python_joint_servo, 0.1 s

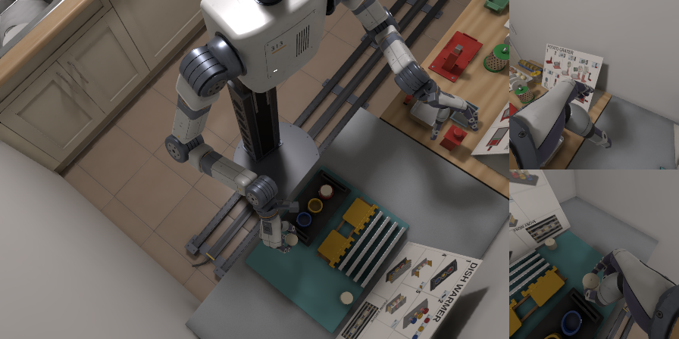R joints -10 23 -5 121 3 -76 83, 467 -277 133, 30 39 -87, 57 -81 -17, 19, tips 15 22 124, 15 69 125, 7 44 63, -10 41 57, -22 41 51. L joints 6 30 -16 127 -11 -85 98, 535 287 260, 59 -20 -78, -45 -89 -11, 96, tips 15 12 123, 21 -106 124, 4 -106 125, -13 -107 122, -28 -104 102. Torso joints 896. Base. Camera 650 -416 1421, -32 14 -94, 61 79 -9
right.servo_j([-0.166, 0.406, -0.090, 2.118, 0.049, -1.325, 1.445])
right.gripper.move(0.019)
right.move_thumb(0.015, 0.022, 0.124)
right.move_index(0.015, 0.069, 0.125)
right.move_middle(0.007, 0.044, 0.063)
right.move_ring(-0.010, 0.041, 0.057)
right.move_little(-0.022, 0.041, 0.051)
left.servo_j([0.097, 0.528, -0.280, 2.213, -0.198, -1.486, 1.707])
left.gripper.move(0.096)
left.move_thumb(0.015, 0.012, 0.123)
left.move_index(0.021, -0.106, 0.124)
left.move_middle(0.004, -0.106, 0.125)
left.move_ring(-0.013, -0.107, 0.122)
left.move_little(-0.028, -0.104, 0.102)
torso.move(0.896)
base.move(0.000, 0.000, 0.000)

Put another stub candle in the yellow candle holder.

right.servo_j([-0.181, 0.364, -0.220, 2.175, -0.070, -1.347, 1.437])
right.gripper.move(0.005)
right.move_thumb(0.016, 0.039, 0.120)
right.move_index(0.018, 0.053, 0.121)
right.move_middle(0.007, 0.045, 0.062)
right.move_little(-0.022, 0.042, 0.051)
left.servo_j([0.096, 0.528, -0.280, 2.213, -0.197, -1.484, 1.708])
